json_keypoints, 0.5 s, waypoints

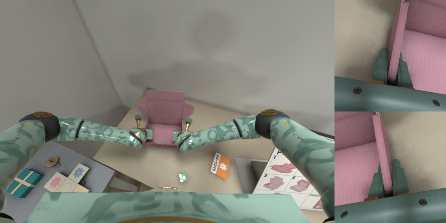R 434 -86 29, 62 -6 -78, -8 -100 1, 9. L 450 128 29, 62 -4 -78, -8 -100 -1, 9. Base. Head 0 52. Camera 118 0 634, 62 0 -78, 1 -100 0
{"right": {"points": [359.5, -79.8, 122.9, 435.4, -72.0, 29.2, 433.1, -100.9, 29.3]}, "left": {"points": [375.7, 132.7, 122.6, 449.2, 113.5, 28.6, 451.4, 142.7, 28.9]}, "base": [0.0, 0.0, 0.000], "head": [0.006, 0.903]}

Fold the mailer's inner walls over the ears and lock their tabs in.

{"right": {"points": [353.6, -78.9, 120.7, 434.7, -66.9, 31.0, 431.5, -105.8, 31.4]}, "left": {"points": [370.6, 131.9, 122.4, 447.9, 107.6, 31.7, 450.5, 146.7, 32.0]}}
